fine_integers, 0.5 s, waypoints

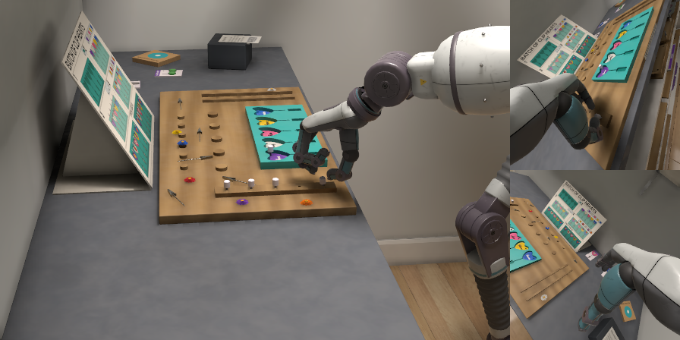R 537 -546 283, 0 0 -100, 100 0 0, 119, tips 21 -14 152, 30 130 154, 6 130 155. L 746 133 46, 15 1 -99, -46 88 -7, 10, tips 24 -37 133, 26 -80 135, 9 -54 93. Camera 1542 1374 696, -43 -81 -40, -88 47 0
53745,-54650,28300,22210,22214,2,11900,2127,-1355,15192,2995,12957,15361,573,13026,15452,74596,13319,4593,-7178,29033,-470,987,2397,-3695,13306,2608,-8011,13540,872,-5433,9298

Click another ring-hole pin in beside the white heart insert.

53739,-54659,28304,22201,22218,-3,11900,2125,-1353,15192,2996,12954,15362,572,13022,15453,74616,13340,3313,-7183,29021,-449,1002,2394,-3648,13328,2609,-8020,13536,797,-5434,9256
